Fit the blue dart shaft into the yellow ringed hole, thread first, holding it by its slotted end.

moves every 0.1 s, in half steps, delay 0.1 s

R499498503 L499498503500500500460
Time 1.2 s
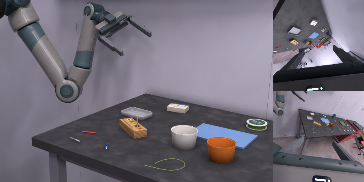C515 R383559536581553523543472414127e248551521 L501568657565536433575457550128e431624695

L495502489500500500460
L491508469500500500460
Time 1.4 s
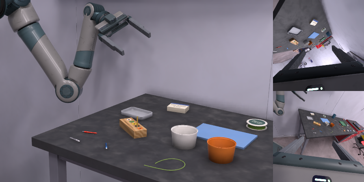C515 R383559536581553524543472414127e248551521 L501568657565536433575457550089e430624695

R497498504 L483518435501502502460
L475528405503502505460
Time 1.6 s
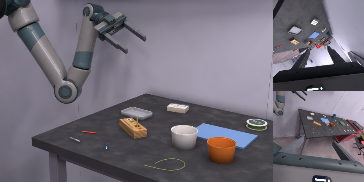C515 R383559536581553523543472414127e248550521 L500570652565536433575457550050e428625692

L471534383506504508476
L468538373508506512500
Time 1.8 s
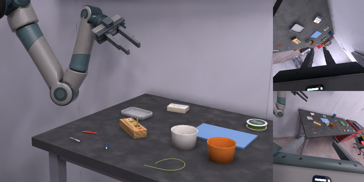C515 R383559536581553523543472414127e248551521 L498573642564539433576458549026e425625686

L467538371512508514500e475492427
L468540373512508516500e481486429
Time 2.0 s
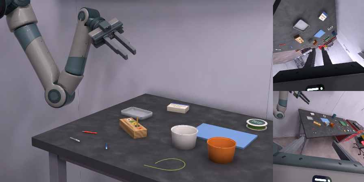C515 R383559536581553524543472414127e248551521 L495576631561543433579459546026e422625679

L468542373514510520500e486482431
L468544373514510520500e487478428
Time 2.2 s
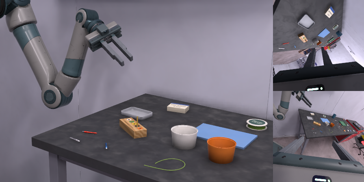C515 R383559536581553524543472414127e248551521 L492580620557549434582462542026e420624673

L469544375515512522500e491474428
L469548375516512523500e492472430
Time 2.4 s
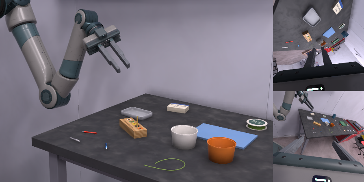C515 R383559536581553524543472414127e248551521 L490584609551556435586465538026e419622667

L470550376517512525500e495466431
L470554376518512527500e498462432
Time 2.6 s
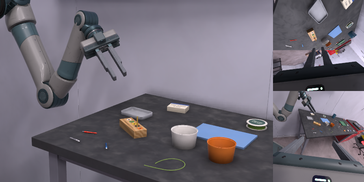C515 R383559536581553523543472414127e248551521 L487588597545563436589470533026e419619661

L472558380518514527500
L473562382521514530500
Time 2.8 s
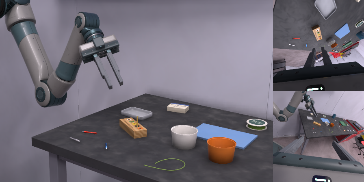C515 R383559536581553523543472414127e248551521 L484593587537570438593475528026e419615655

L476566389522516531500
L480568396524518535500
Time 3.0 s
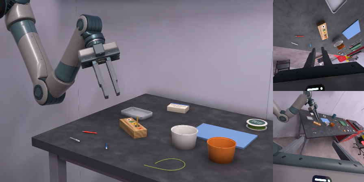C515 R383559536581553523543472414127e248550521 L482599576528577442596482522026e419611649

L484568414523516533500
L488564435519514529500
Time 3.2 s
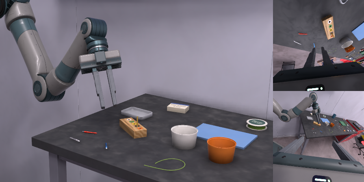C515 R383559536581553523543472414127e248550521 L481605568516583447598491516026e421606644

L491554455515510522500e522462476
L497544472509506513500
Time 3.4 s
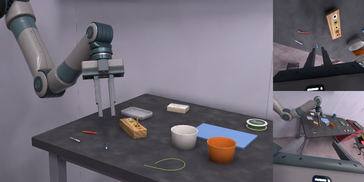C515 R383559536581553523543472414127e248550521 L480611563508587452599497512026e422602641

L499530485504504507500
hold
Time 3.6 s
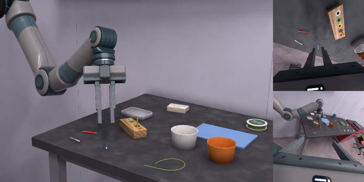C515 R383559536581553524543472414127e248551521 L480614561505588453599500511026e423601641

L500504500
hold
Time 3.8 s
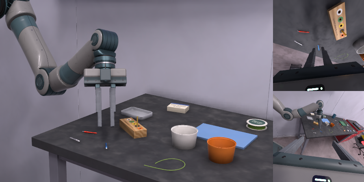C515 R383559536581553524543472414127e248551521 L480615561505588453599500510026e423601641

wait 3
L500496504
hold
hold
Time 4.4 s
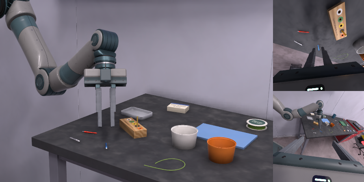C515 R383559536581553524543472414127e248551521 L480615561505588453599500510026e423601641

L500498504
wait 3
L500510491
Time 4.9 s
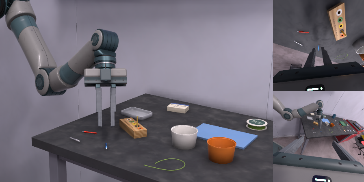C515 R383559536581553524543472414127e248551521 L480615561505588453599500510026e423601641

L500522478
L501536466
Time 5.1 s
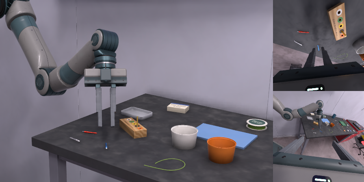C515 R383559536581553524543472414127e248551521 L480616560505588453599500510026e423601641

L502540463
L501538470
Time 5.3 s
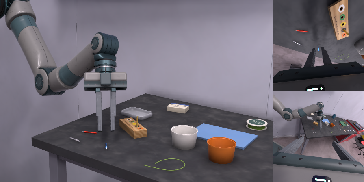C515 R383559536581553524543472414127e248551521 L480619557505588453599500510026e423600640

L499530480
L500520491
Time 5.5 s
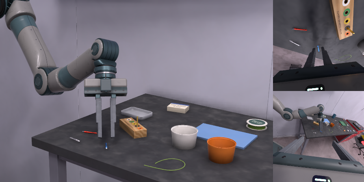C515 R383559536581553524543472414127e248551521 L480623554504588453599500510026e422600639

L499514498
hold
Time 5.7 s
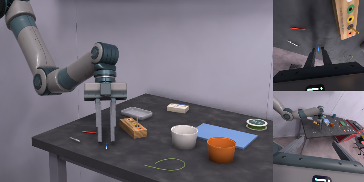C515 R383559536581553524543472414127e248551521 L480625553505588453599500510026e422600640

hold
hold
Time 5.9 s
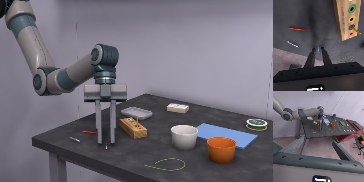C515 R383559536581553524543472414127e248551521 L480625553505588453599500510026e422601640

L501498502500500500474
hold
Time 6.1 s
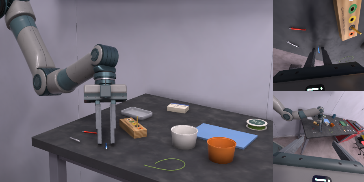C515 R383559536581553524543472414127e248551521 L480625553505588453599500510021e422601640

hold
L499498503
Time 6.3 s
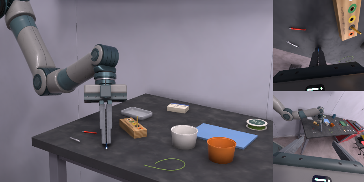C515 R383559536581553524543472414127e248551521 L480625553505588453599500510003e422600640

hold
hold
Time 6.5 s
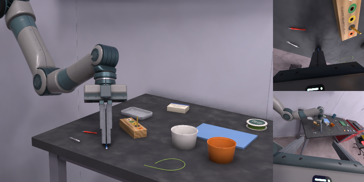C515 R383559536581553524543472414127e248551521 L480625553505588453599500510003e422600640

L501476506495502498500
L504454512489504496500
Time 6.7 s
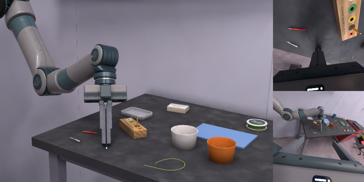C515 R383559536581553524543472414127e248551521 L480625553505588453599500510003e422601640

L511436521478508491500
L515432530468510489500e503532537
